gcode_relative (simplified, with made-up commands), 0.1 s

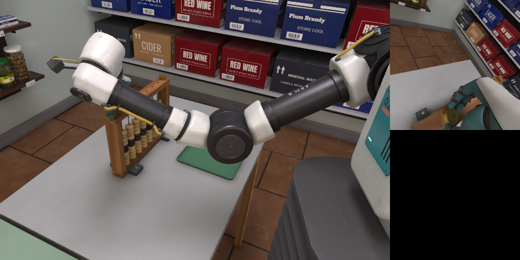R 601 -283 229, 0 0 -100, 22 -98 0, 22, tips 14 29 124, 24 65 126, 7 66 125, -10 40 59, -22 40 53. Base. Camera 340 381 650, 4 -82 -57, -100 -8 4

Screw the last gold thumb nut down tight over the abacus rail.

G91 G1 X-0.4 Y-0.7 Z-0.3 A0.0 B0.0 C9.2 S24.8
